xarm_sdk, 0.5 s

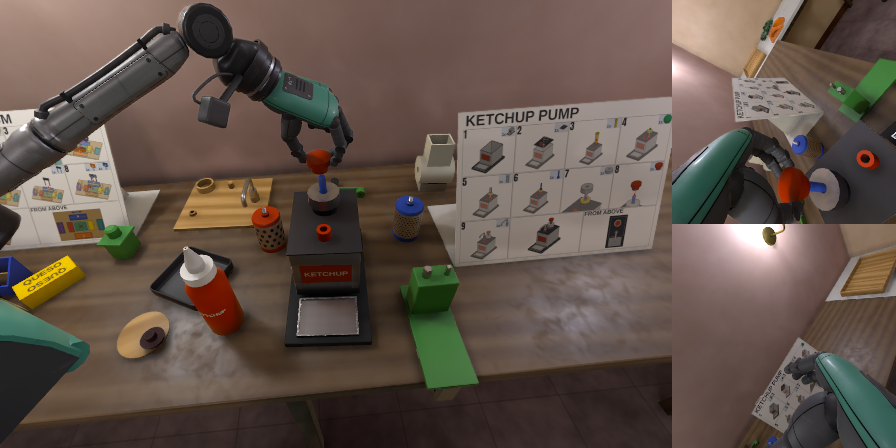R 421 -265 584, 45 82 -37, 79 -55 -26, 96, tips 15 -12 123, 21 106 124, 4 106 125, -13 107 122, -28 104 102. L 508 226 253, 28 7 -96, -35 93 -3, 33, tips 15 -19 124, 25 -68 126, 6 -67 125, -10 -43 56, -22 -42 51. Base. Head 22 39. Camera 124 32 520, 65 29 -70, 37 -93 -4
right.set_servo_cartesian([421.0, -264.9, 584.3, -145.2, -63.3, 23.4])
right.set_gripper_position(850)
right.move_thumb(14.9, -12.0, 123.1)
right.move_index(21.1, 105.6, 124.2)
right.move_middle(3.9, 106.3, 125.3)
right.move_ring(-12.5, 106.7, 121.6)
right.move_little(-28.1, 104.4, 102.2)
left.set_servo_cartesian([508.3, 226.3, 253.4, -178.0, 16.8, -158.7])
left.set_gripper_position(293)
left.move_thumb(15.2, -19.4, 124.4)
left.move_index(24.9, -68.0, 125.6)
left.move_middle(5.7, -67.0, 124.8)
left.move_ring(-9.9, -42.9, 55.5)
left.move_little(-22.2, -42.0, 50.9)
base.move(0.0, 0.0, 0.0)
head.move(22.1, 39.1)

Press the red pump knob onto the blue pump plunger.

right.set_servo_cartesian([421.0, -264.8, 584.3, -145.2, -63.3, 23.4])
left.set_servo_cartesian([510.6, 225.0, 242.0, -178.0, 15.1, -158.7])
left.set_gripper_position(161)
left.move_thumb(20.6, -62.4, 107.4)
left.move_index(20.9, -44.1, 116.6)
left.move_middle(5.8, -46.9, 116.1)
left.move_ring(-10.0, -43.1, 55.1)
left.move_little(-21.8, -42.1, 51.1)
base.move(0.1, 0.0, 0.0)
